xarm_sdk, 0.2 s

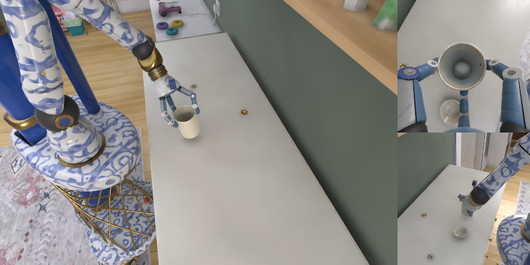R 323 266 108, 61 -15 -78, -67 -62 -41, 70, tips 0 -52 147, 37 22 147, -29 18 146. Camera 692 -148 665, -39 52 -76, 84 55 -5
arm.set_servo_cartesian([322.6, 266.1, 108.0, -152.1, -28.7, -61.5])
arm.set_gripper_position(419)
arm.move_thumb(0.0, -51.6, 146.7)
arm.move_index(37.2, 22.3, 146.5)
arm.move_middle(-29.1, 17.7, 145.8)

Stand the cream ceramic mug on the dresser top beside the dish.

arm.set_servo_cartesian([339.1, 252.7, 89.2, -151.9, -27.6, -65.6])
arm.set_gripper_position(326)
arm.move_thumb(0.0, -41.3, 145.9)
arm.move_index(29.2, 8.9, 143.5)
arm.move_middle(-28.8, 15.9, 145.7)
